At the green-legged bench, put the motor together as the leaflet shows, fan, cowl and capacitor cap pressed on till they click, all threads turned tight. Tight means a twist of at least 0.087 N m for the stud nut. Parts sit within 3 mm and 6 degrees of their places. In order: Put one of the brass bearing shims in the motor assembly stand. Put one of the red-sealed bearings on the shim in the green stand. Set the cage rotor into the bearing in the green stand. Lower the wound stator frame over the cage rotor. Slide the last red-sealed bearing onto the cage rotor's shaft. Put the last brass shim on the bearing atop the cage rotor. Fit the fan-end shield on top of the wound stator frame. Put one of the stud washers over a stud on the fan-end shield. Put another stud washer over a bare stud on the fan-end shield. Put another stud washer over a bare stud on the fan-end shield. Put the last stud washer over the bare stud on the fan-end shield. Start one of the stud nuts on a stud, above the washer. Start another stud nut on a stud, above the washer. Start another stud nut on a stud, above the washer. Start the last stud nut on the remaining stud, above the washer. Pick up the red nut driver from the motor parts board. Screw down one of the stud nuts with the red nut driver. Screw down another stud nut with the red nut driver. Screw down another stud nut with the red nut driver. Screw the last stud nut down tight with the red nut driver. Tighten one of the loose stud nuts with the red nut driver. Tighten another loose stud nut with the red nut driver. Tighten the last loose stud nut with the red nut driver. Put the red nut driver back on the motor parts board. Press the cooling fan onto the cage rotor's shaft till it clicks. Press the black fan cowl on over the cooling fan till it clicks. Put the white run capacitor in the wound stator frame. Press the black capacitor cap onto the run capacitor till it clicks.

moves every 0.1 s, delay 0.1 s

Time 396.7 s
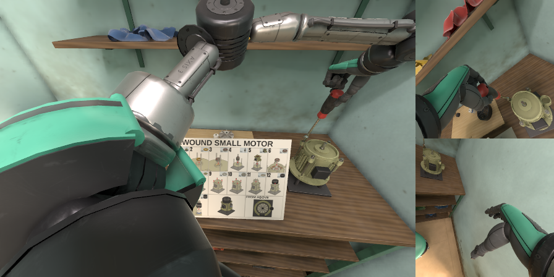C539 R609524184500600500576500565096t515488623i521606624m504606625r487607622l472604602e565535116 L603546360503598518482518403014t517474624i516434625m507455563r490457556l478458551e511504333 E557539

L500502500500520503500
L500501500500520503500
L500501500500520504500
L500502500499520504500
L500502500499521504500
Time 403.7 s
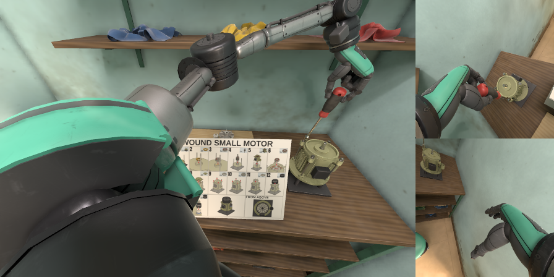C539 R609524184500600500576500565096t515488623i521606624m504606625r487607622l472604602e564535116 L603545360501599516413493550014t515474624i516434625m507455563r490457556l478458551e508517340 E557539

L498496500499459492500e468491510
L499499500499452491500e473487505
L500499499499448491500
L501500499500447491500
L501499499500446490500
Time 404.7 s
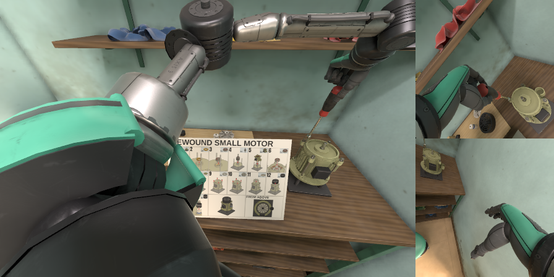C539 R609524184500600500576500565096t515488623i521606624m504606625r487607622l472604602e565535116 L603544360503599516455516412014t515474624i516434625m507455563r490457556l478458551e507505336 E557539

L501498499500445491500
L500499498500456494500
L499500498500472496500
L498500499500487499500
hold
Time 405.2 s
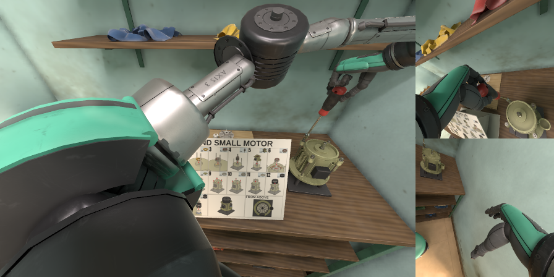C539 R609524184500600500576500565096t515488623i521606624m504606625r487607622l472604602e564535116 L603543360502598519544516412014t515474624i516434625m507455563r490457556l478458551e529509320 E557539

hold
L500500500500502500500
L501503499500513502500e486492512
L501505500500527505500
L499505500500543508500
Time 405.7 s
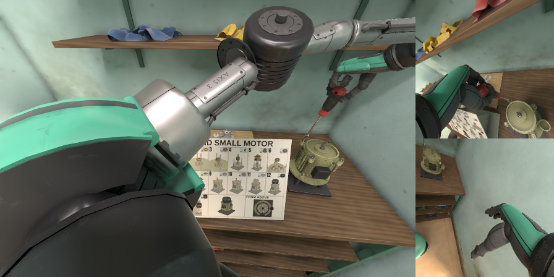C539 R609524184500600500576500565096t515488623i521606624m504606625r487607622l472604602e564535116 L603544360502598519544516412014t515474624i516434625m507455563r490457556l478458551e528508320 E557539

L498504501499555509500e448490537
L498501500499561510500e445495535
L498501500500562511500
L500502499500562511500
L501502500500561510500e464514520
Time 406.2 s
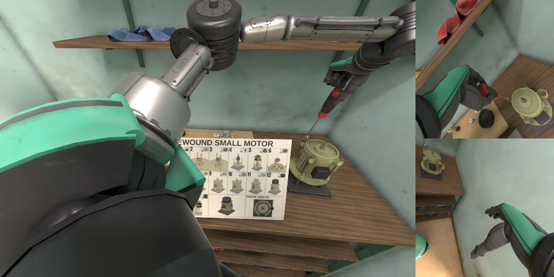C539 R609524184500600500576500565096t515488623i521606624m504606625r487607622l472604602e565535116 L603545360502598517464517408014t515474624i516434625m507455563r490457556l478458551e506505337 E557539

L501501500500558510500
L501501501500554509500
L501501501499552509500
L501501502499551509500
L501500502499550508500
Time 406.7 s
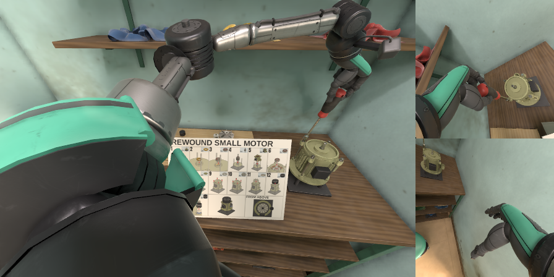C539 R609524184500600500576500565096t515488623i521606624m504606625r487607622l472604602e565535116 L603545360501598517400503491014t515474624i516434625m507455563r490457556l478458551e496513343 E557539

L501500500499544507500e533507489
L501499499499533505500
L500496499500515503500
L499495499500498500500
L499494499500482497500
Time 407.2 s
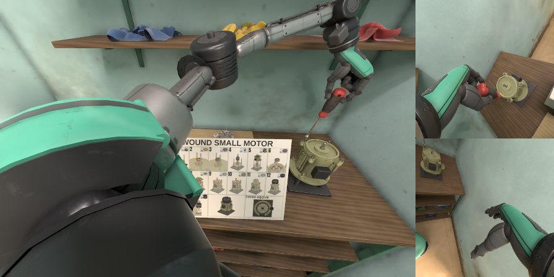C539 R609524184500600500576500565096t515488623i521606624m504606625r487607622l472604602e564535115 L603545360501599516415493552014t515474624i516434625m507455563r490457556l478458551e509516339 E557539

L498495500500469495500
L498497501500458493500e468488509
L499499500500451491500
L500500499500448490500
L501499499500448490500
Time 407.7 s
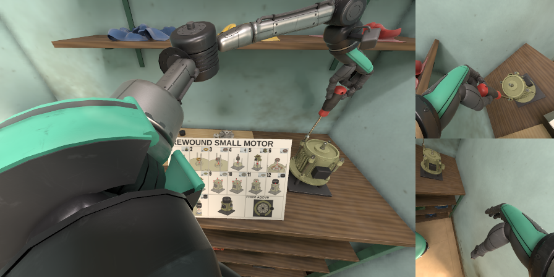C539 R609524184500600500576500565096t515488623i521606624m504606625r487607622l472604602e565535115 L603544360501599516400501498014t515474624i516434625m507455563r490457556l478458551e497512342 E557539

L501499499500446490500e508481490
L500499500500443490500
L500498501500440489500
L500499501500439489500e544488474
L501499500500439490500
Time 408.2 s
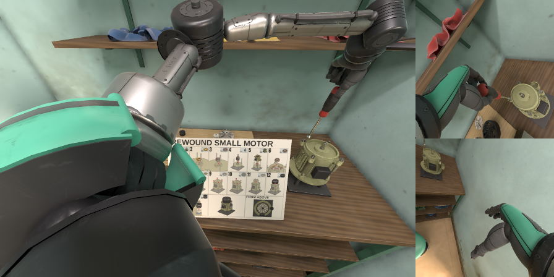C539 R609524184500600500576500565096t515488623i521606624m504606625r487607622l472604602e565535116 L603544360503599516446515417014t515474624i516434625m507455563r490457556l478458551e502504338 E557539

L501498500501439491500
L500499499500445492500
L500500498500455493500
L499500498500471496500
L499500498500487499500
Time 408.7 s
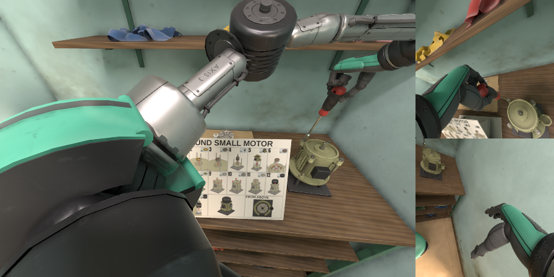C539 R609524184500600500576500565096t515488623i521606624m504606625r487607622l472604602e564535116 L603544360503598518540515409014t515474624i516434625m507455563r490457556l478458551e526507322 E557539

hold
hold
L499500501500502500500
L499503501500514502500e484489513
L499504501501528504500
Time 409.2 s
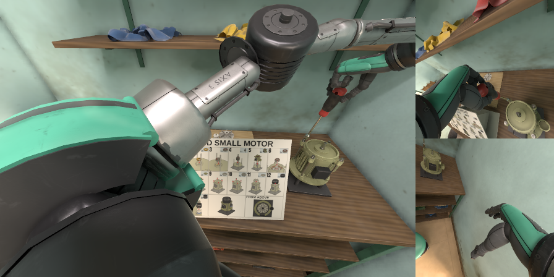C539 R609524184500600500576500565096t515488623i521606624m504606625r487607622l472604602e565535115 L603544360502598518549515414014t515474624i516434625m507455563r490457556l478458551e530509319 E557539

L498505501500543507500
L498503500500554509500
L498502500500560510500e446497535
L499503500500562511500
L500502500500561511500
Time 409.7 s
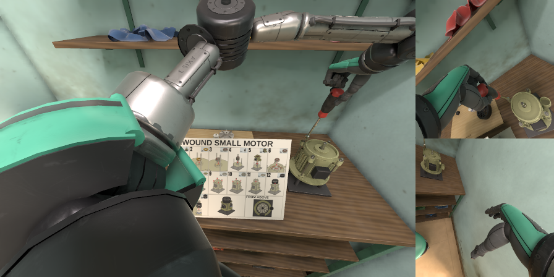C539 R609524184500600500576500565096t515488623i521606624m504606625r487607622l472604602e565535116 L603545360504598518475518405014t515474624i516434625m507455563r490457556l478458551e510503334 E557539

L501502500499559510500e466516520
L501501500499556510500
L501501501500554509500
L501500501500552509500
L501500502499551509500
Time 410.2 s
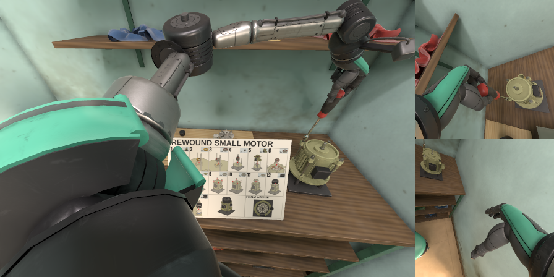C539 R609524184500600500576500565096t515488623i521606624m504606625r487607622l472604602e564535116 L603546360502599516404506472014t515474624i516434625m507455563r490457556l478458551e495510343 E557539

L501499501499550509500
L501500500499544507500
L501499499499535505500
L500498499500517503500
L500497500500500500500
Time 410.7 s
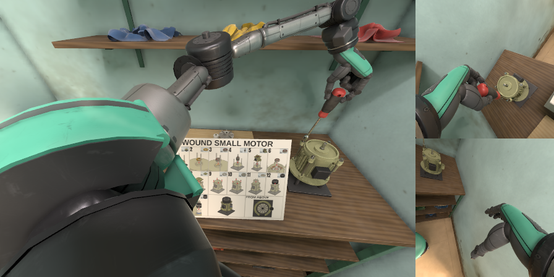C539 R609524184500600500576500565096t515488623i521606624m504606625r487607622l472604602e564535115 L603546360501599515413494548014t515474624i516434625m507455563r490457556l478458551e508517340 E557539

L499495501500483497500
L498495501500470495500
L498496500500459493500
L499498499500452491500
L499499499500449490500e479484502
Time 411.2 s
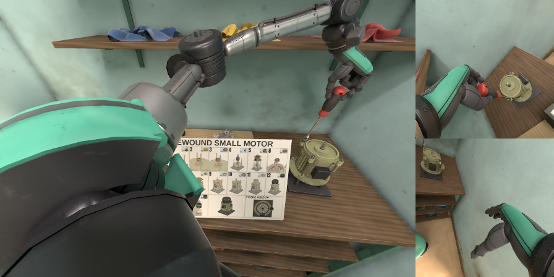C539 R609524184500600500576500565096t515488623i521606624m504606625r487607622l472604602e564535115 L603544360501599515403497526014t515474624i516434625m507455563r490457556l478458551e500515343 E557539

L500499499499448490500
L500499499499446490500
L501500500500442490500
L501499501500440490500e533484481
L500499501500439490500
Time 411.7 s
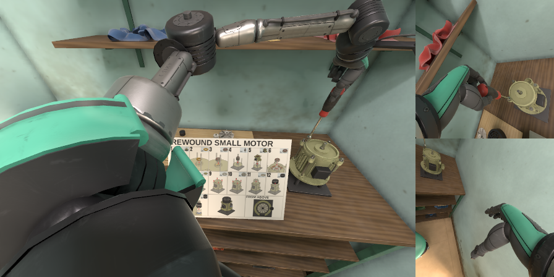C539 R609524184500600500576500565096t515488623i521606624m504606625r487607622l472604602e565535116 L603544360504599515428513432014t515474624i516434625m507455563r490457556l478458551e498508341 E557539

L500498500500439490500e549490469
L500499499500439490500
L500498499500444491500e553504461
L500500498500454493500
L500500498500470496500
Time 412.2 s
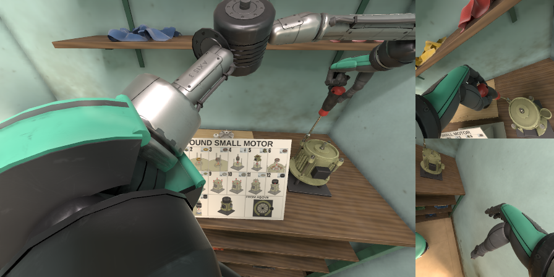C539 R609524184500600500576500565096t515488623i521606624m504606625r487607622l472604602e564535116 L603544361505598518524516404014t515474624i516434625m507455563r490457556l478458551e521505326 E557539

L499500498500486499500
L498500500500496500500
hold
hold
L500499499
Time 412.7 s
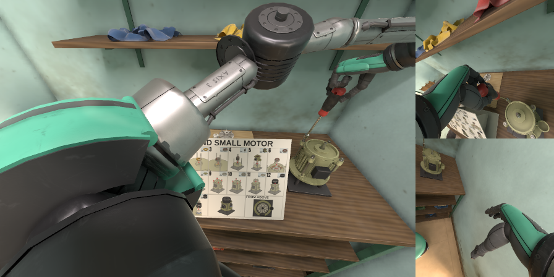C539 R609524184500600500576500565096t515488623i521606624m504606625r487607622l472604602e565535116 L603544360503598519550515415014t515474624i516434625m507455563r490457556l478458551e529508319 E557539

hold
L501499499
hold
L500499500
hold
